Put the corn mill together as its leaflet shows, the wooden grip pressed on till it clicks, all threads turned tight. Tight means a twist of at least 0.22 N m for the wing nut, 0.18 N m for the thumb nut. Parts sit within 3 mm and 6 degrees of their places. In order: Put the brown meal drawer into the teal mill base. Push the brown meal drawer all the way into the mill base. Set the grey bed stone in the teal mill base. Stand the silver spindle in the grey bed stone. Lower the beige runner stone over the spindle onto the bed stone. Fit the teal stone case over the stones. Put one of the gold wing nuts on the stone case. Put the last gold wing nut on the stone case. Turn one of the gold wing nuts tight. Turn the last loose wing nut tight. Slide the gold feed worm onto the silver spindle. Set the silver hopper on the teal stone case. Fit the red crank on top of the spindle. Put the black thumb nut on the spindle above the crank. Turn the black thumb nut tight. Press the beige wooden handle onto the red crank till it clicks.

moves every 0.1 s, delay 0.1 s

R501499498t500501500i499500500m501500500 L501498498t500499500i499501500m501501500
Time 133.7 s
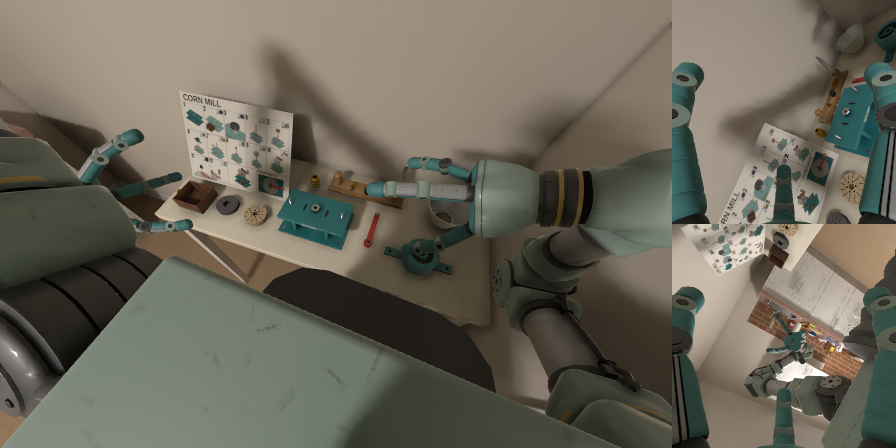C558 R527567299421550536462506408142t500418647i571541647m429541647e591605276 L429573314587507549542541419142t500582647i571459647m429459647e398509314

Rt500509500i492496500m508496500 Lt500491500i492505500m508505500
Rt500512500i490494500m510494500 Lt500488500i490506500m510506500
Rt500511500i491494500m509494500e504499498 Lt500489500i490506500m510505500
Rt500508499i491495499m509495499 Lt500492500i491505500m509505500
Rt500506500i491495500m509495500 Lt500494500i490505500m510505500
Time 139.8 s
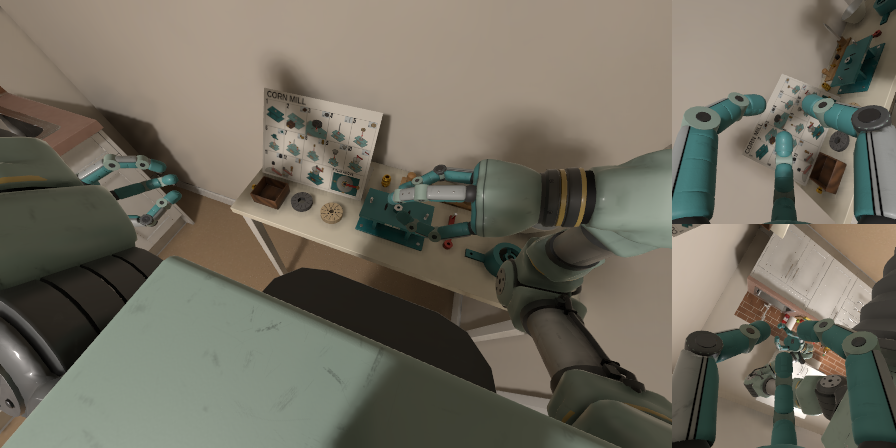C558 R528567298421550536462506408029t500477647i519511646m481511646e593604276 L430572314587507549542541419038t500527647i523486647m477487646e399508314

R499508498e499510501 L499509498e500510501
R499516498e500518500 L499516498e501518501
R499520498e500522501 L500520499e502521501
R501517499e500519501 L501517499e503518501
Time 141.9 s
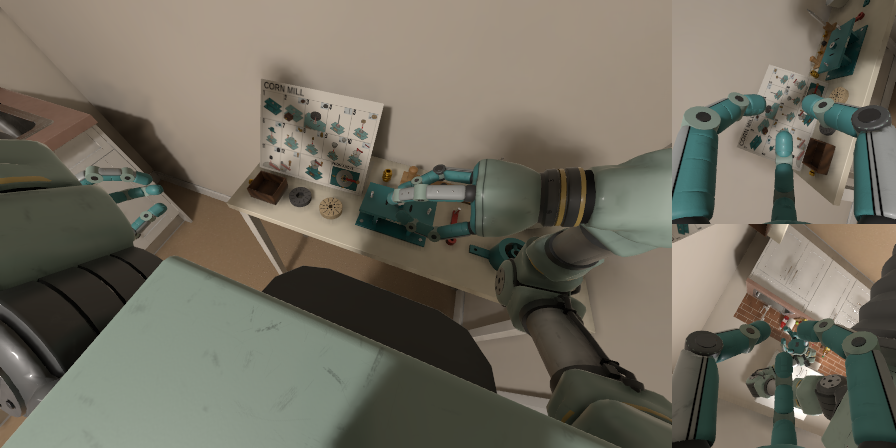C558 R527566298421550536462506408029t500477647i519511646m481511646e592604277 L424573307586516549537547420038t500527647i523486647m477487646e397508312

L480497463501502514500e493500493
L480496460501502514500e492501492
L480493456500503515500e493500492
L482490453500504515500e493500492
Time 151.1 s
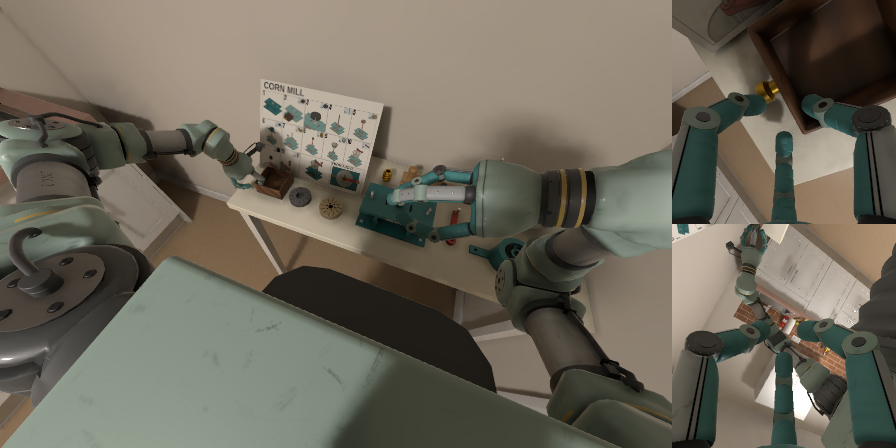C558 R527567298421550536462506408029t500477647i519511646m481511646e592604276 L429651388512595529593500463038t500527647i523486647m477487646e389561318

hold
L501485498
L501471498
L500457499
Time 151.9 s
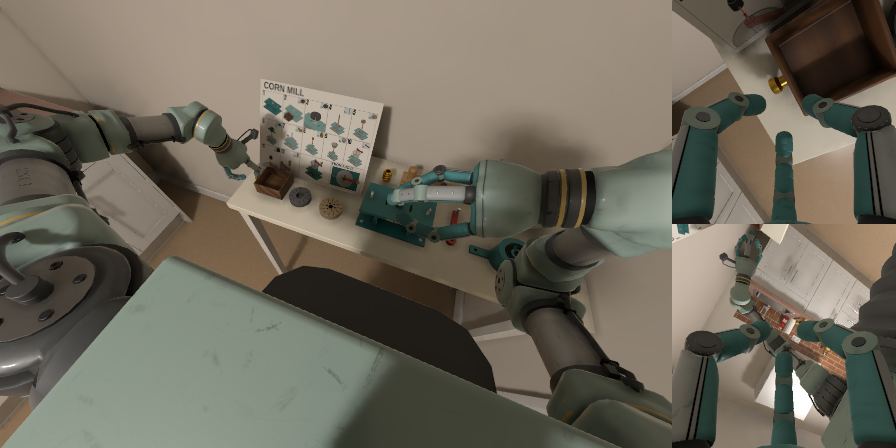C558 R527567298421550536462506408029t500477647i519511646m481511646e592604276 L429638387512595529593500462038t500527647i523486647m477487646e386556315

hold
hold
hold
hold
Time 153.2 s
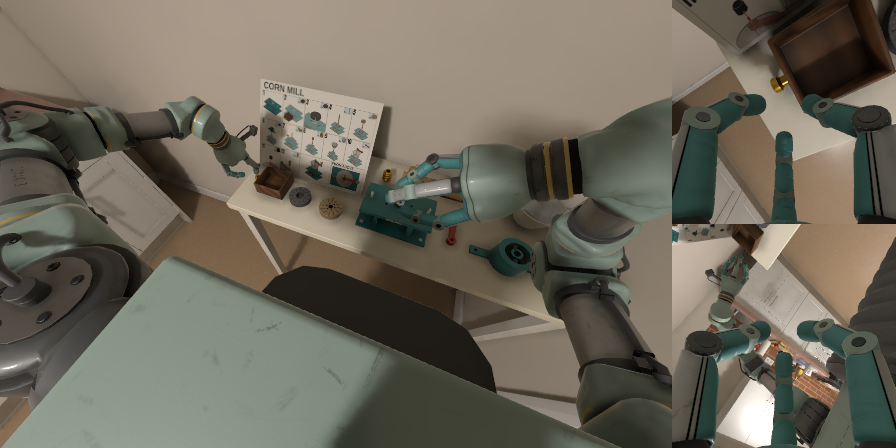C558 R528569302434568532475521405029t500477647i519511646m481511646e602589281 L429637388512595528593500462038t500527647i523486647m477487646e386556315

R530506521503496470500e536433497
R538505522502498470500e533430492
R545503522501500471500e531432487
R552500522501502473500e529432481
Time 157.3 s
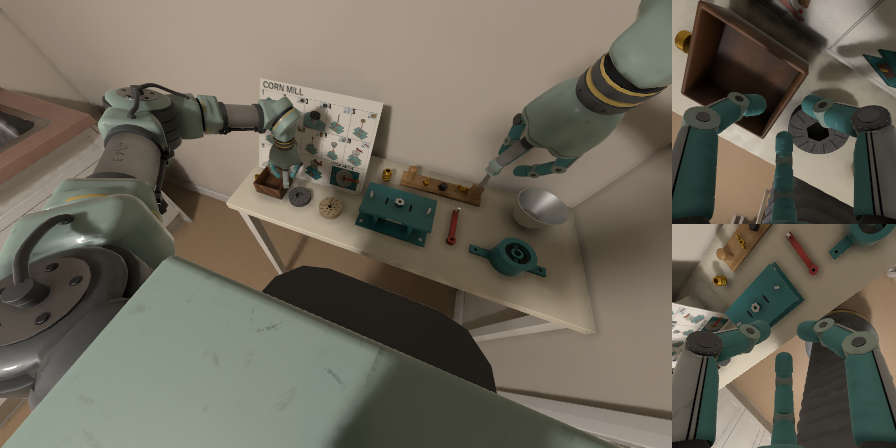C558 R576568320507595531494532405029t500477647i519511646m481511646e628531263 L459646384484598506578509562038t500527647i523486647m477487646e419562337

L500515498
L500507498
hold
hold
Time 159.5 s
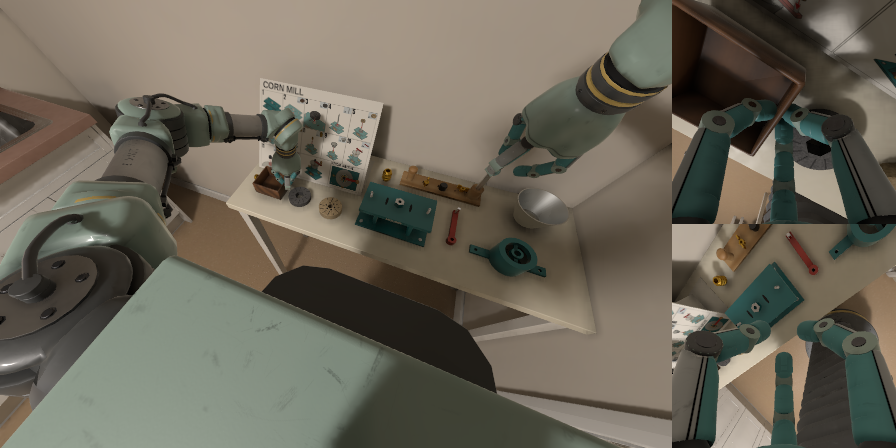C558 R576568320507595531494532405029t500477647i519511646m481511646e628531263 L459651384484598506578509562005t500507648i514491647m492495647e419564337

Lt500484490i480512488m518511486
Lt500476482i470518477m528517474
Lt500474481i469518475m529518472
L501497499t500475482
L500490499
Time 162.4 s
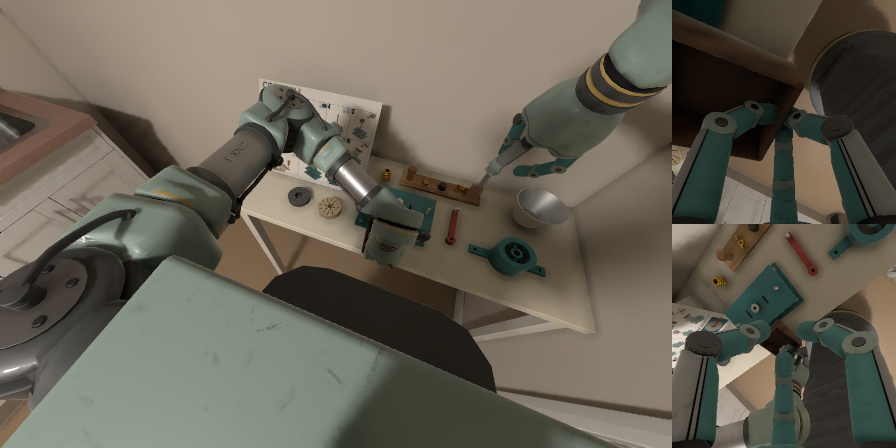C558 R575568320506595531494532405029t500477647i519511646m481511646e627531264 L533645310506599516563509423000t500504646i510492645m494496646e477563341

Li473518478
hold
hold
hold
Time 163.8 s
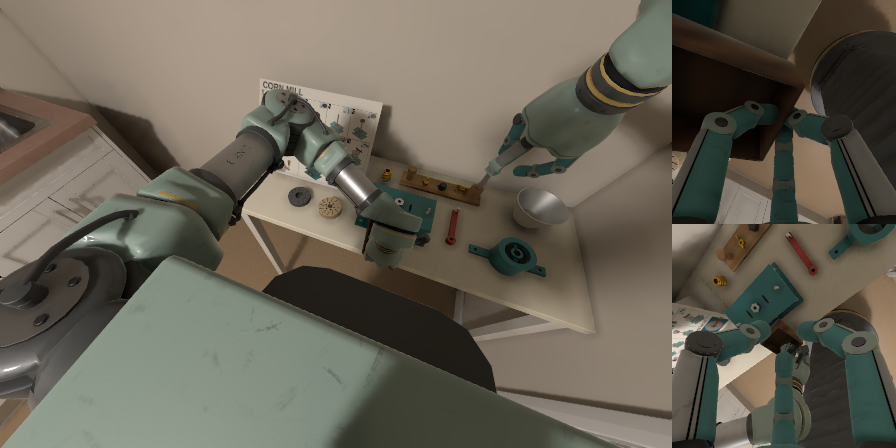C558 R576568320506595531494532405029t500477647i519511646m481511646e627531264 L533647310506598516562509422000t500504646i509492645m494497646e478564341

L504502504
L505502504500502502500
L505502504
L505502503
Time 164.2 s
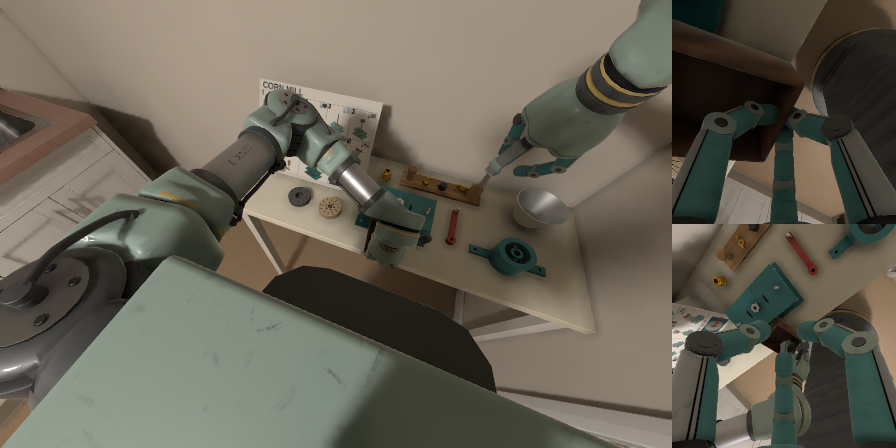C558 R576568320506595531494532405029t500477647i519511646m481511646e627531264 L535648312505599516560510421000t500504646i509492645m494497646e479564340

L504502503500502501500
L505502504500502501500
L499499500500500500500
Lm530516473
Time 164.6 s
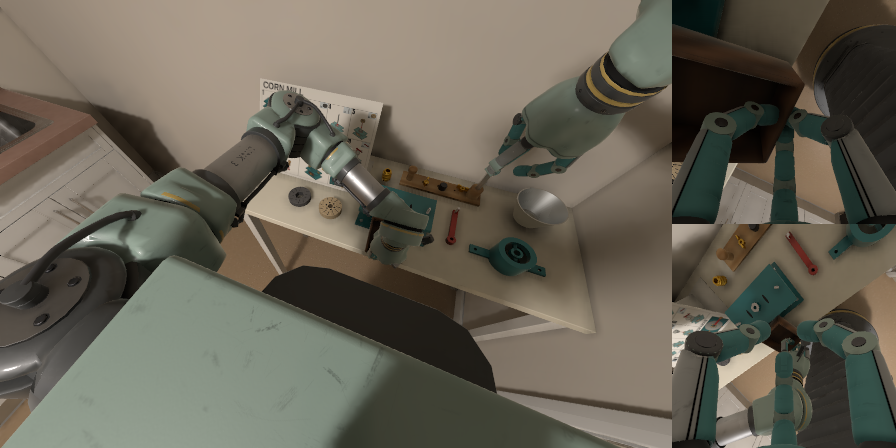C558 R576568320507595531494532405029t500477647i519511646m481511646e628531264 L536649313504599516559511420000t500505646i509492644m494497646e481564340

L498497499i474519478
hold
hold
hold
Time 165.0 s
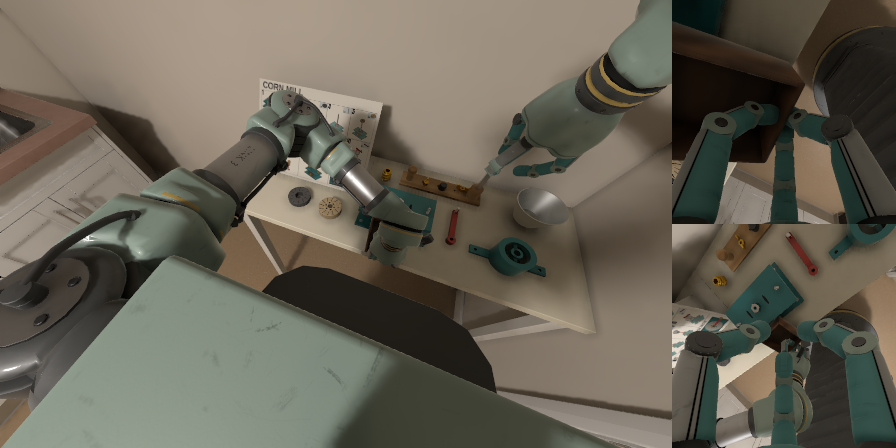C558 R576568320506595531494532405029t500477647i519511646m481511646e627531264 L535649312504599516560511421000t500505646i509492644m494497646e480564340

L500498502
L501499504
L501499505
hold
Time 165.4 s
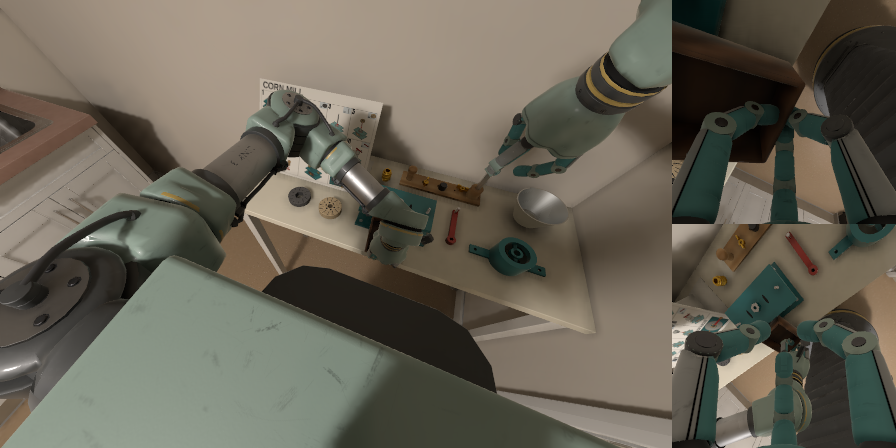C558 R576568320507595531494532405029t500477647i519511646m481511646e627531264 L536649312504599516560511421000t500505646i509492644m494497646e480564340

Li474519479
hold
hold
L501499504500503499500
L500499504501507499500
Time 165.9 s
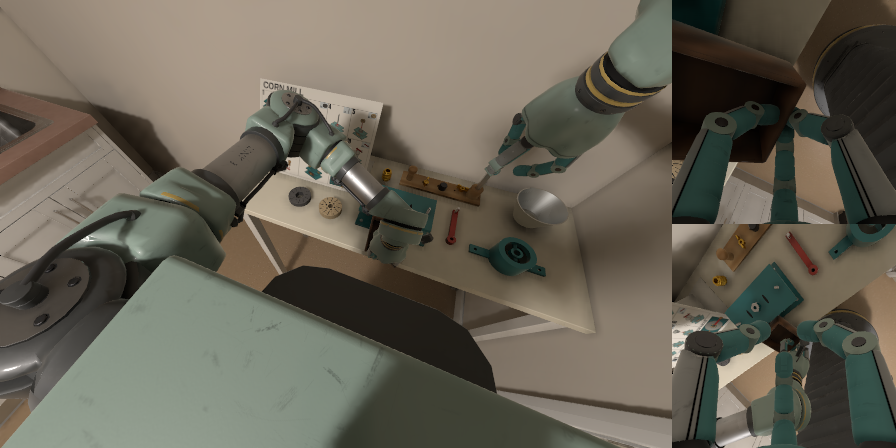C558 R576568320507595531494532405029t500477647i519511646m481511646e628531264 L536649313504599516559511420000t500505646i509493644m494498646e480564341

L498500505502512499500
L497500505502515500500
L497500506502513500500
L500500507501509500500
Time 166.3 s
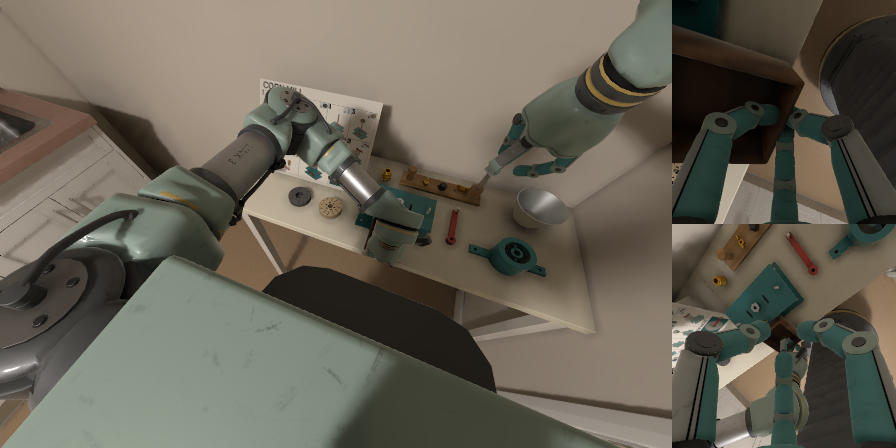C558 R576568320506595531494532405029t500477647i519511646m481511646e628531264 L535649314506598517550512414000t500505646i509492644m494498646e479563341

L501499507
L500499508i476519479
L499499500500500500500
hold
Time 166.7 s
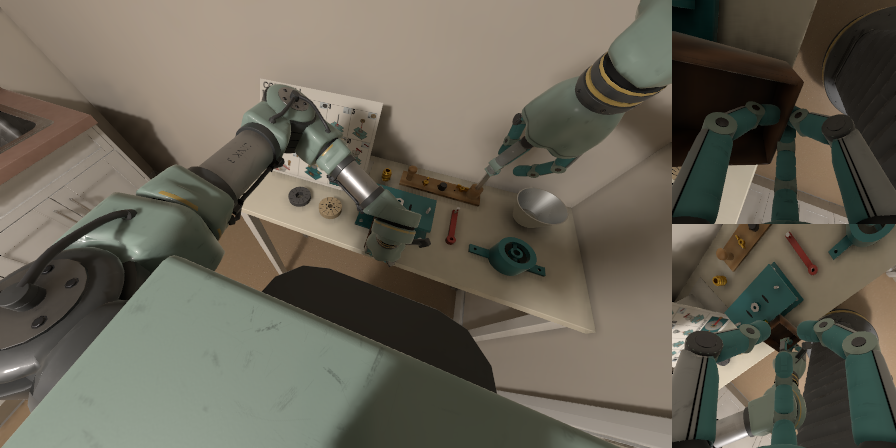C558 R576568320507595531494532405029t500477647i519511646m481511646e628531265 L535649315507598517545512412000t500506647i509493644m493499646e478562342

hold
Li476520480m531514473
hold
hold
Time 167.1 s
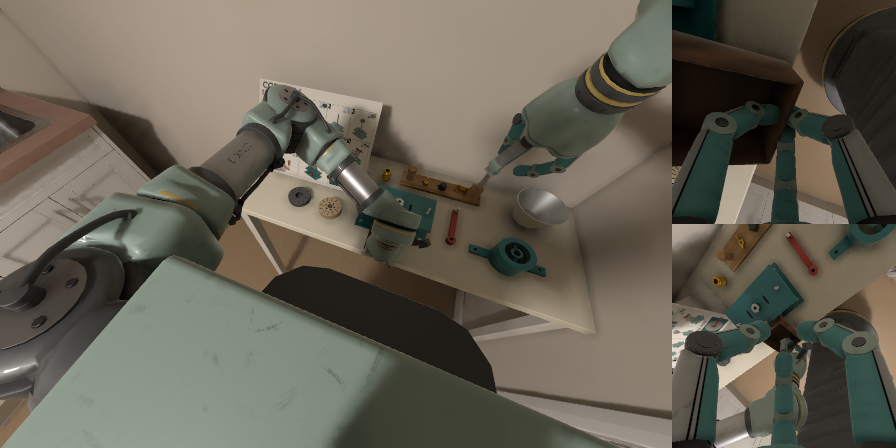C558 R576568320506595531494532405029t500477647i519511646m481511646e627531264 L534650314506598517546513412000t500506647i509493644m493499646e479562341

hold
L500499501
hold
L500499502
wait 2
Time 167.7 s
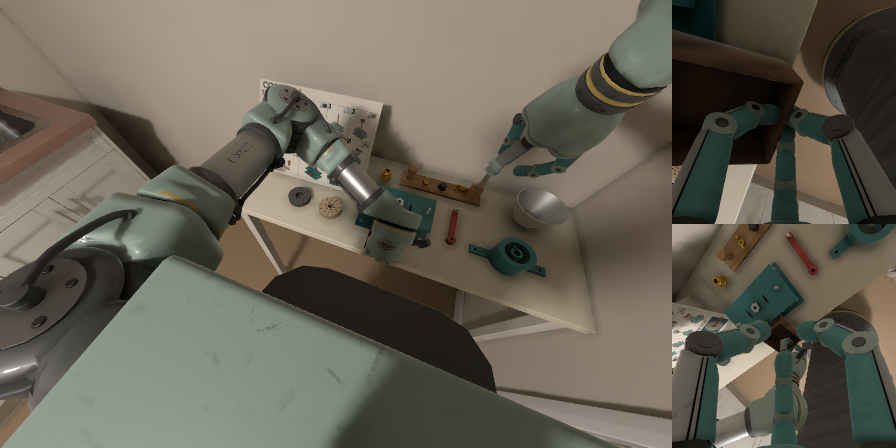C558 R576568320506595531494532405029t500477647i519511646m481511646e628531264 L534649314506598517545513412000t500506647i509493645m493499646e479562341

hold
L502499501499499500500
L505499500498498500500i477520480
L507500500498497499500
L508500499498497499500i477521480
L508499500498497499500m532513472
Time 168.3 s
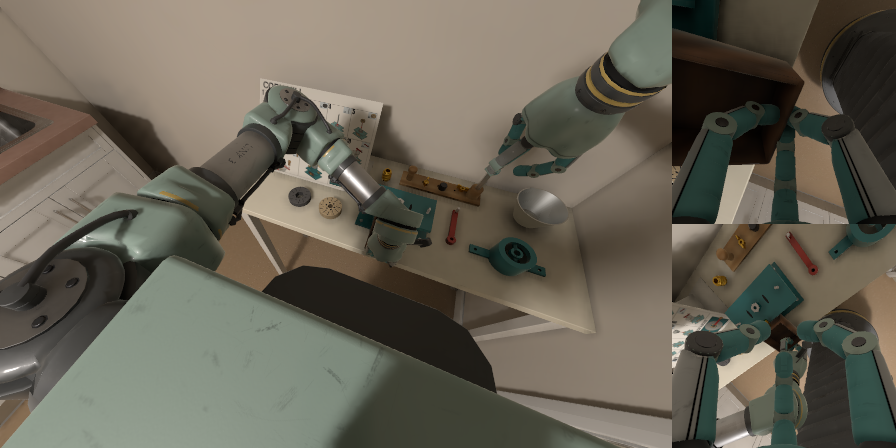C558 R576568320507595531494532405029t500477647i519511646m481511646e628531264 L536650314506599516548511413000t500506647i509493645m493498646e480563341

L508499502
L507498505
L499499500500500500500
hold
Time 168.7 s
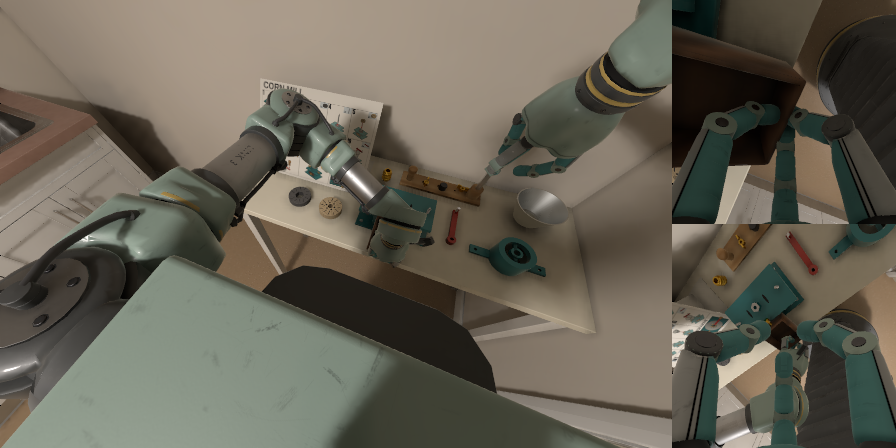C558 R576568320507595531494532405029t500477647i519511646m481511646e628531264 L537650314505599515550510414000t500506647i509493645m493498646e480564341

hold
hold
hold
hold
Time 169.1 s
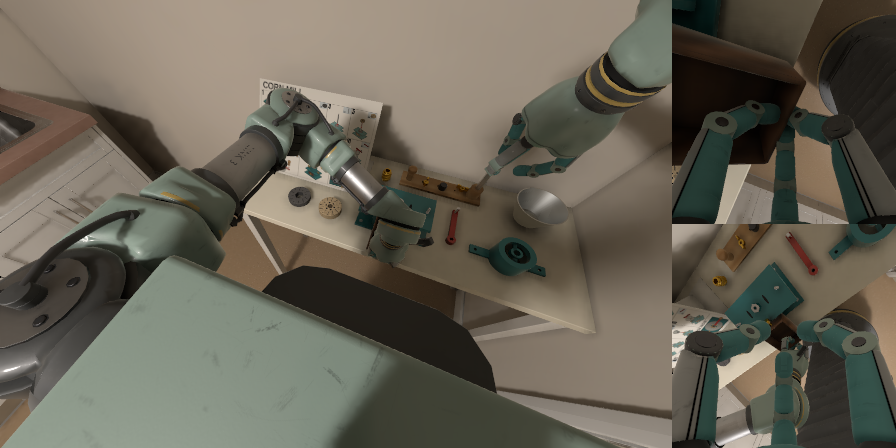C558 R576568320506595531494532405029t500477647i519511646m481511646e627531264 L536650314506599516550511414000t500506647i510493645m493498646e480563340

L500499500
L500499501
hold
hold
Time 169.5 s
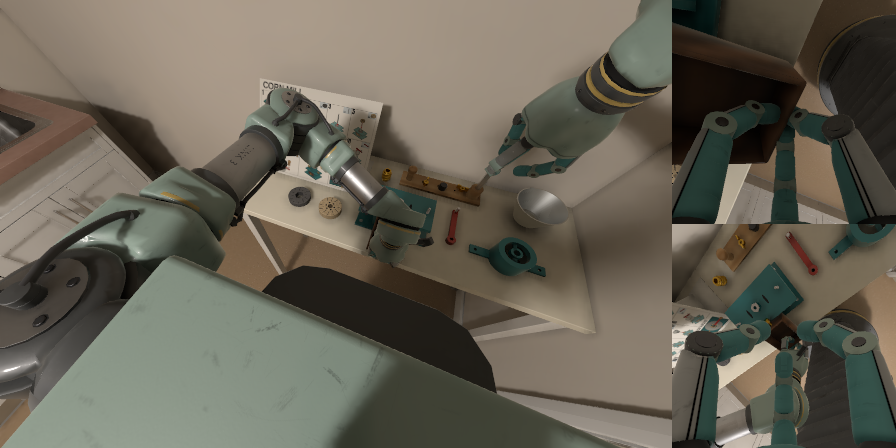C558 R576568320507595531494532405029t500477647i519511646m481511646e628531264 L536650314506599516550511414000t500506647i510494645m493498646e480563341

L500499501499501500500
L498499502499503500500
L496499503498505499500
L494499503497507498500
L493500504497507498500
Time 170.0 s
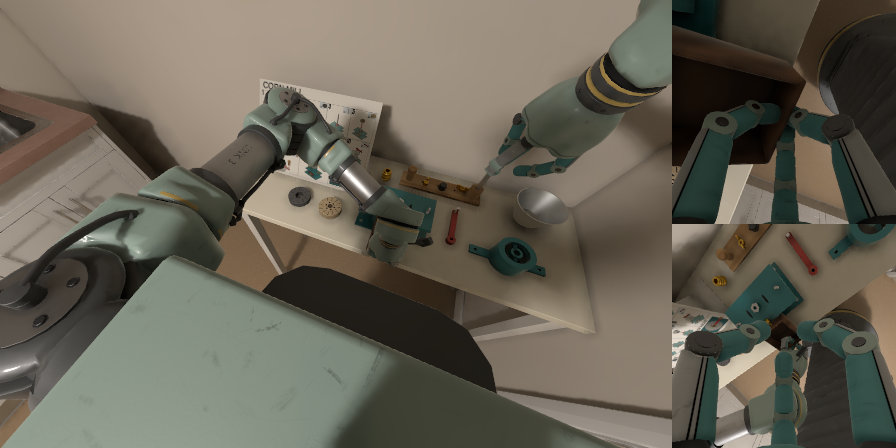C558 R576568320506595531494532405029t500477647i519511646m481511646e627531264 L536650314507599514547509412000t500506647i509494645m493499646e478563341

L495500506498506499500
L498500508
L499499509i477520481m533511472
L499499500500499500500
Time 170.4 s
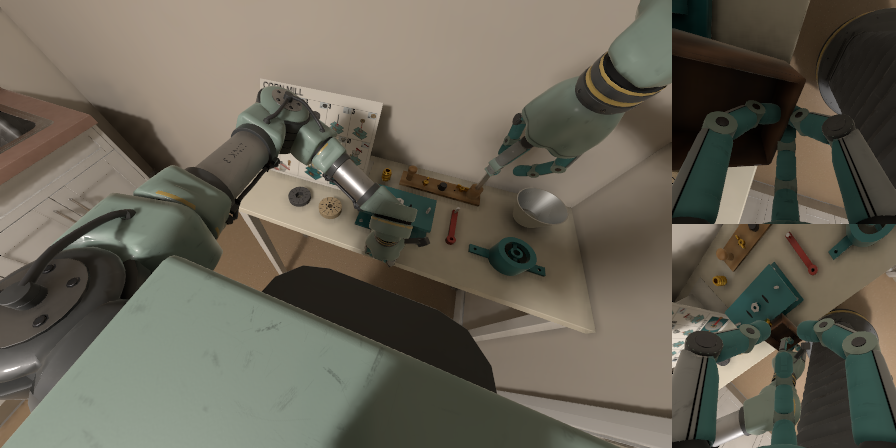C558 R576568320506595531494532405029t500477647i519511646m481511646e628531265 L535650315509599512542507410000t500507647i509494645m493500646e476563342

hold
hold
hold
hold
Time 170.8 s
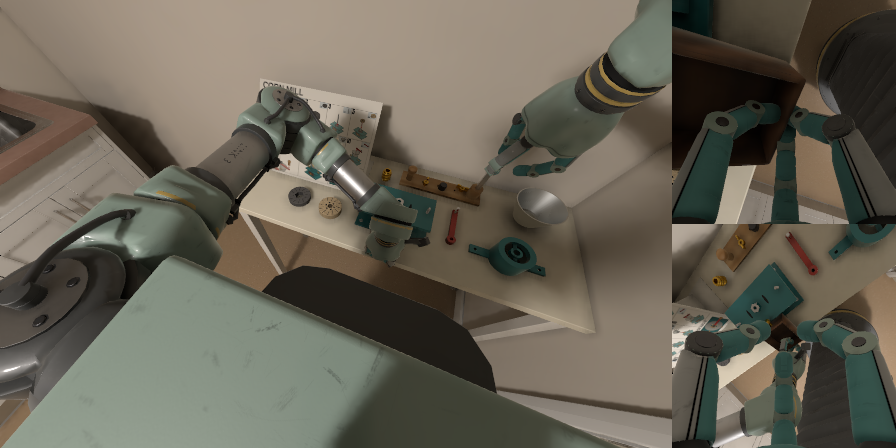C558 R576568320506595531494532405029t500477647i519511646m481511646e627531264 L535650314509599513544507410000t500506647i510494645m493499646e476563342

L499499500
L499499501
L500499502
hold
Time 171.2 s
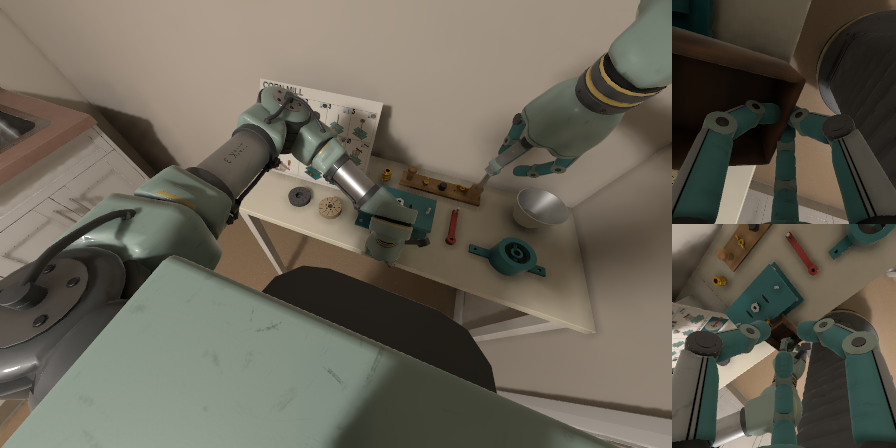C558 R576568320506595531494532405029t500477647i519511646m481511646e627531264 L535650314509599513544508410000t500506647i510494645m494499646e476563342

Lm533510472
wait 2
L500500503499500500500
L502500502499498499500
L503500502498495499500
L505500501497493498500
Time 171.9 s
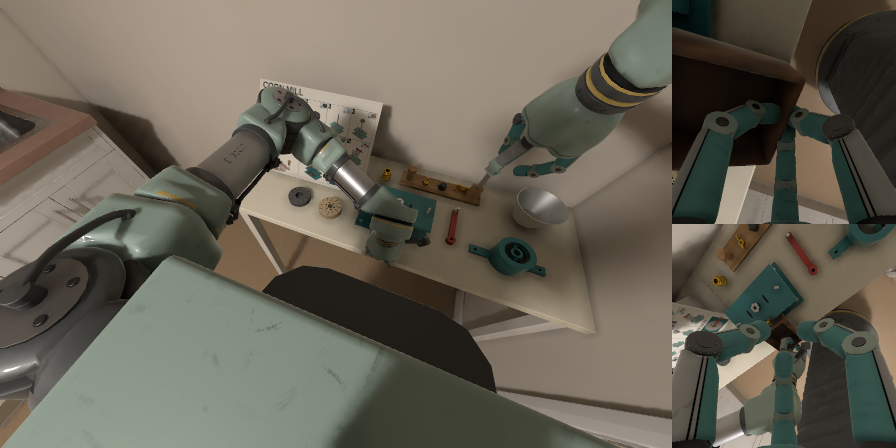C558 R576568320506595531494532405029t500477647i519511646m481511646e627531264 L535650314509599512545507411000t500506647i510494645m494499646e476563342

L504500502497493499500
L504500504
L504499506499498499500
L506499506i478520481
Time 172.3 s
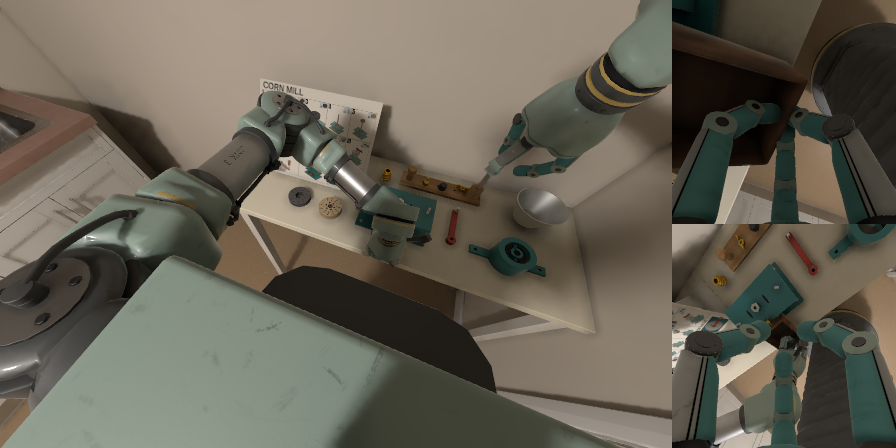C558 R576568320507595531494532405029t500477647i519511646m481511646e628531264 L536650314509599511551505414000t500506647i510494645m494499646e476565342

L499499500500500500500
hold
hold
L500499500i477520481
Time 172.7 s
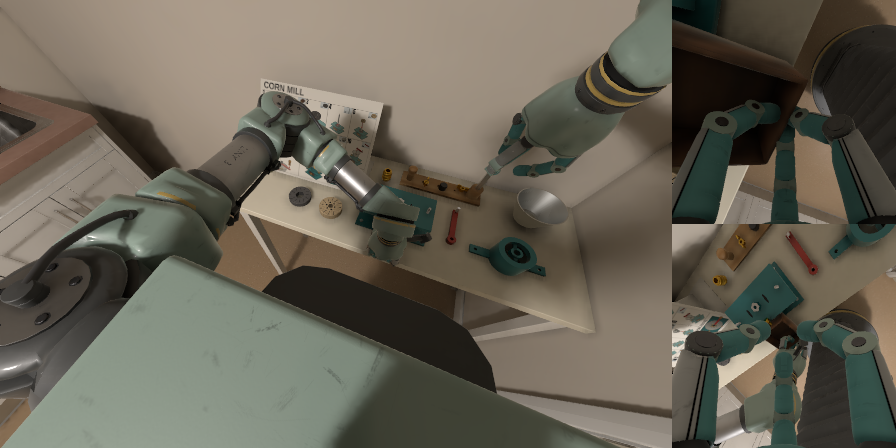C558 R576568321507595531494532405029t500477647i519511646m481511646e628531264 L536650314509599511552505415000t500506647i510494645m494498646e476565342

L500499500
Lm533510472
hold
L500499501
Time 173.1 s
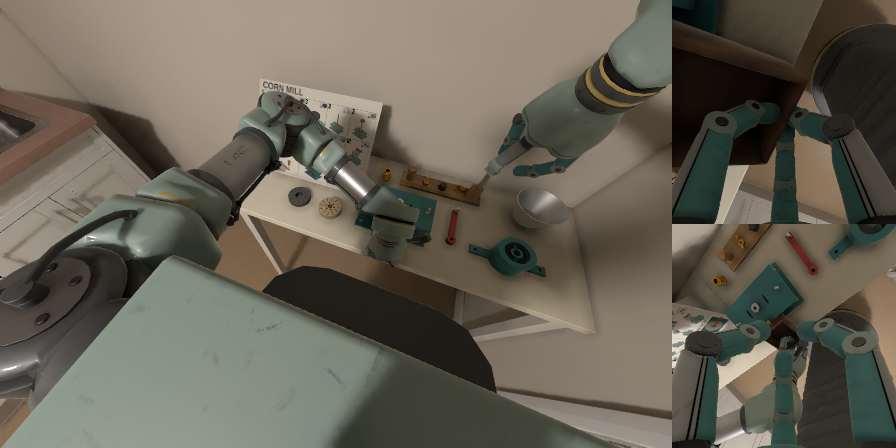C558 R576568320506595531494532405029t500477647i519511646m481511646e627531264 L536650314509599511552505415000t500506647i510494645m494498646e476565341

hold
hold
L500499502499501500500
L498499502498505500500
L496498503496508500500
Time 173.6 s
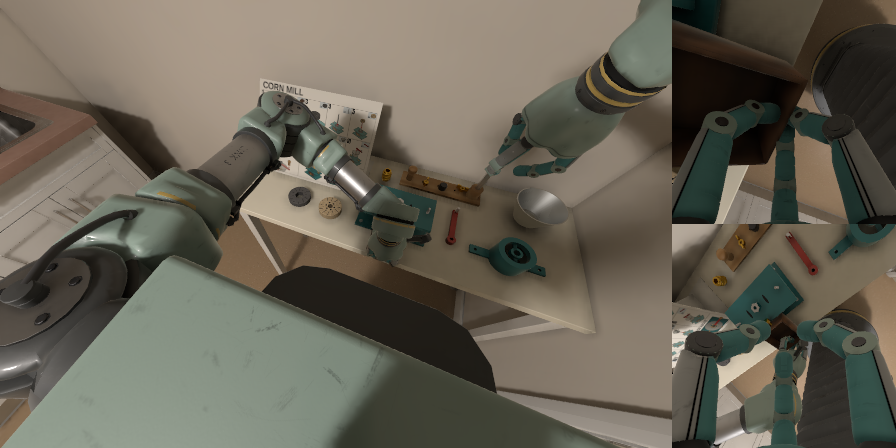C558 R576568320506595531494532405029t500477647i519511646m481511646e628531264 L536650314509599511551505414000t500506647i510494645m494498646e475565342

L495498505496509501500
L497499507
L499499508i478521481
L499499500500499500500
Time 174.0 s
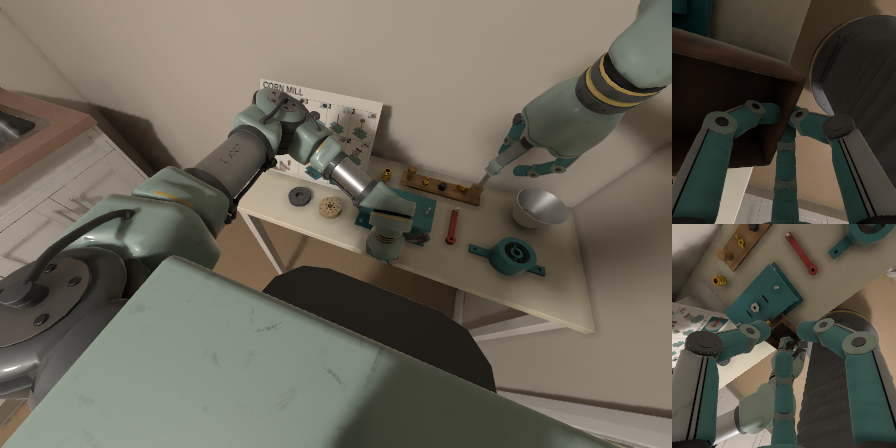C558 R576568320506595531494532405029t500477647i519511646m481511646e628531265 L535650314509599507545502411001t500507647i510494645m493499646e474564343

hold
hold
hold
hold
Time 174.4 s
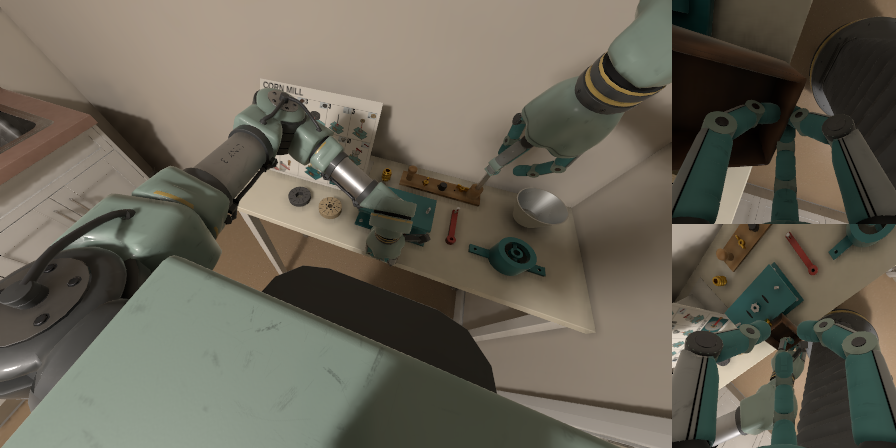C558 R576568320506595531494532405029t500477647i519511646m481511646e627531264 L535650314510599508546503412000t500506647i510494645m494499646e474564342

hold
hold
L500500502m534509471
hold
hold
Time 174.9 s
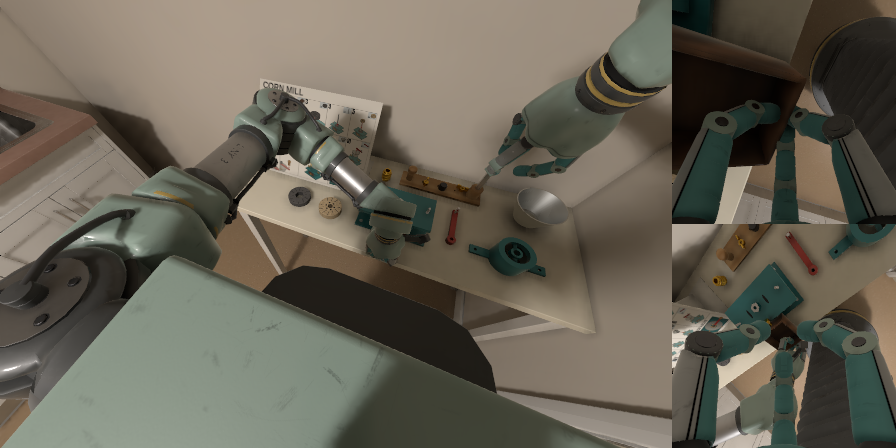C558 R576568320506595531494532405029t500477647i519511646m481511646e627531264 L535650314510599508547503412000t500506647i510494645m494499646e474564342

hold
L497494495
L492489490499500500500
L482484489499493499500
L470484493499483498500
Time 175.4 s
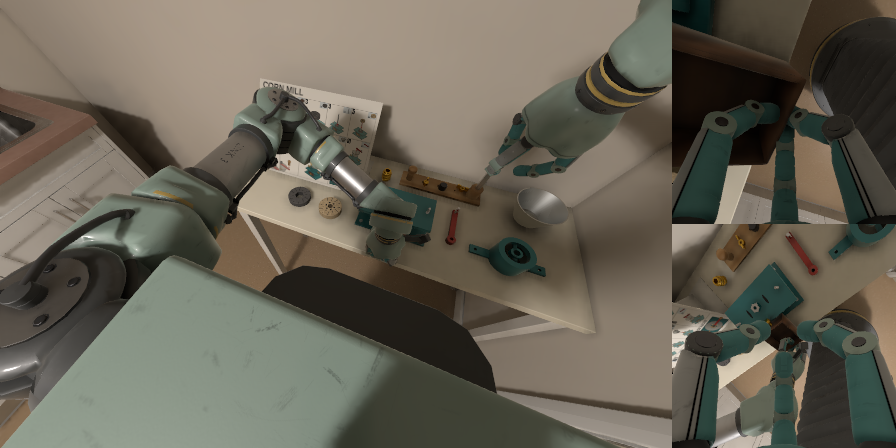C558 R576568320506595531494532405029t500477647i519511646m481511646e627531264 L534648312510599509547503412000t500505646i510494645m495497646e473563342

L458487503499471497500i475519480m528517474
L450491513499462497500i470516477
L446494521498457496500
L446496525498455495500
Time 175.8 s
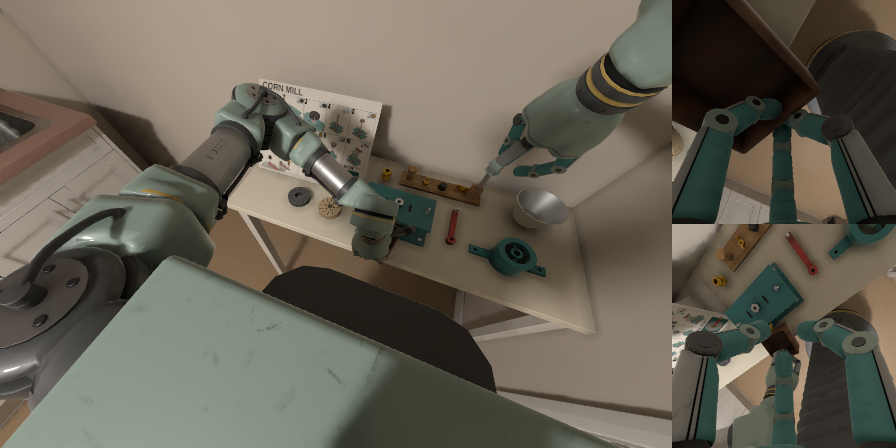C558 R576568320506595531494532405029t500477647i519511646m481511646e627531264 L524644313510599510568501426000t500505646i513497645m496496645e462563344

L448496529499455494500m527517475
L449496531499455494500
L451496533500455494500i470516476
L452496534500455494500
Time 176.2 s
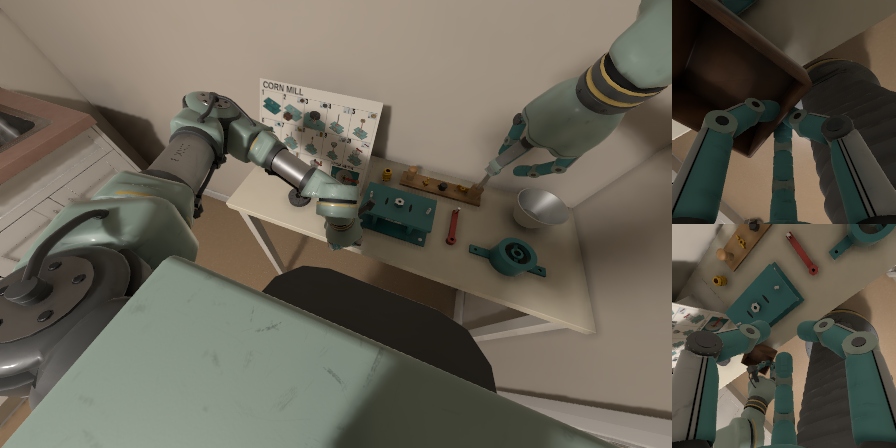C558 R576568320506595531494532405029t500477647i519511646m481511646e628531263 L507643322510599513595494469000t500505646i512495646m496496645e440566343

L453496536500455493500
L455496538500455493500
L456496540500455492500
L458496541500455492500
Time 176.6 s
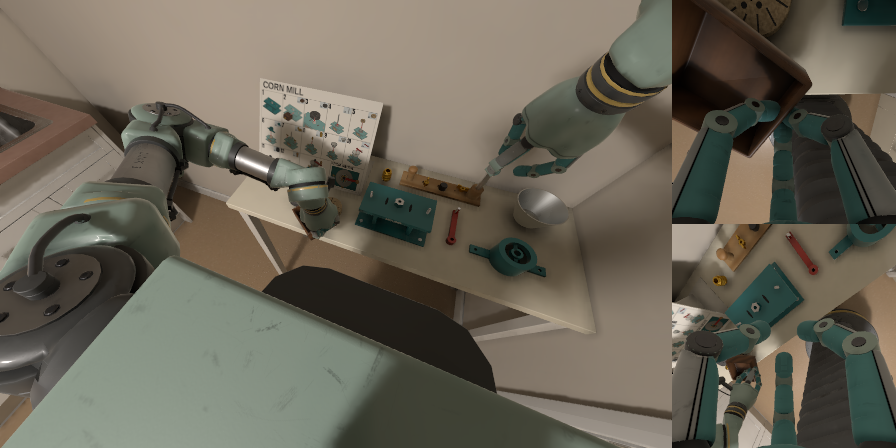C558 R576568320507595531494532405029t500477647i519511646m481511646e628531264 L492642334510598518597487519000t500505646i512495646m496496645e419567337

L459496542500455491500
L460496543500455490500
L460496543500455490500
L461496545500456490500
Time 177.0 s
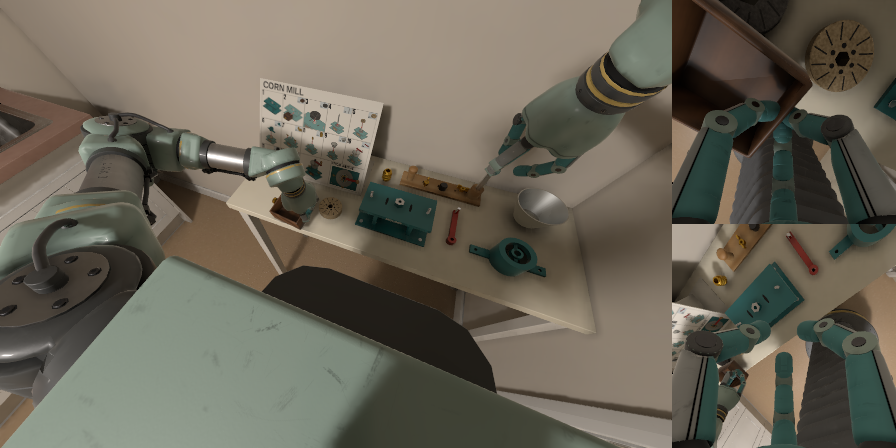C558 R576568320507595531494532405029t500477647i519511646m481511646e628531264 L479642348510597522574479564000t500505646i512495646m496496645e405568329

L462496545500456489500
L464496546500456489500
L465496546500456488500e487498490
L465496547500456488500
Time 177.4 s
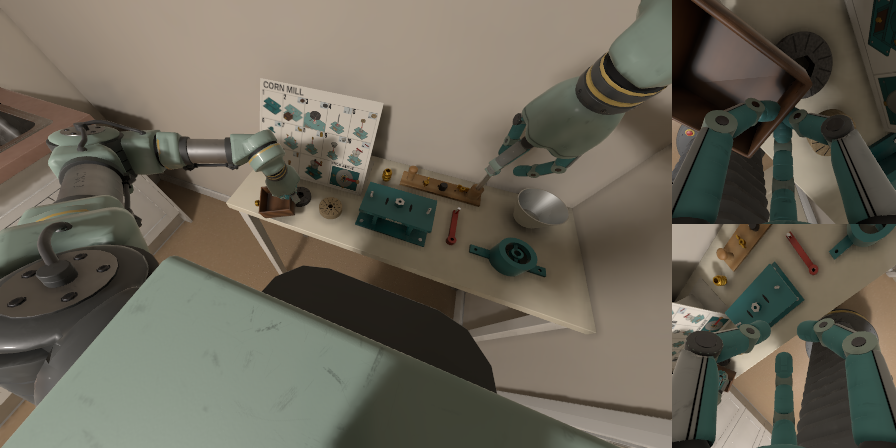C558 R576568320507595531494532405029t500477647i519511646m481511646e628531264 L467641363509596526531473591000t500505646i512495646m496496645e397568323

L465497547500456487500
L465497547500457487500
L466499546500457487500
L467502544500459487500
